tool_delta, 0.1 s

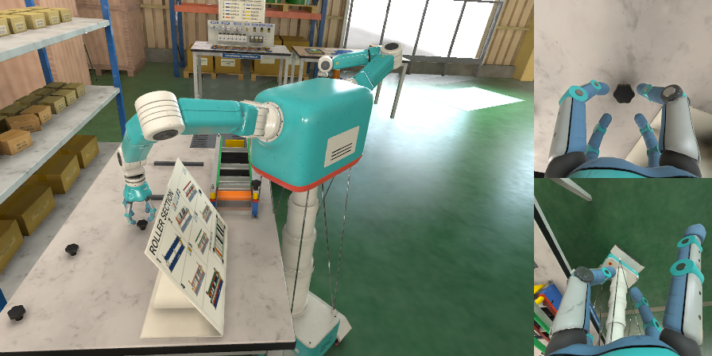R 288 518 1639, -1 100 0, 64 1 -77, 32, tips 0 -23 123, 92 0 112, 0 23 123, -94 0 111. L -374 680 906, 0 100 0, 35 0 94, 53, tips 0 34 123, 34 0 123, 0 -33 123, -34 0 123. Base. Camera 1586, 3 49 87, 100 -6 0

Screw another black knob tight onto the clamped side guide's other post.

R500500500500500500501t500500500i504500496m500501500r497500497 L499501519500500499499t500500500i500500500m500500500r500500500 B500500500
